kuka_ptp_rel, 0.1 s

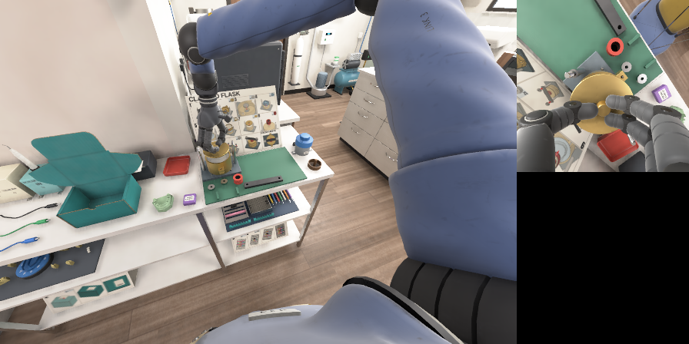R joints 120 20 -116 103 -68 28 33, 735 -17 127, -6 4 -100, -74 67 8, 9, tips 0 -19 158, 15 13 161, -15 13 161. Torso joints 600. Camera 136 -27 558, 68 -20 -71, -28 -96 0

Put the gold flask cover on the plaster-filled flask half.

PTP_REL {A1 -0.32, A2 0.05, A3 -0.20, A4 0.15, A5 0.38, A6 -0.42, A7 0.11}
GRIP(0.0)
SET_torso({t1 1.0})
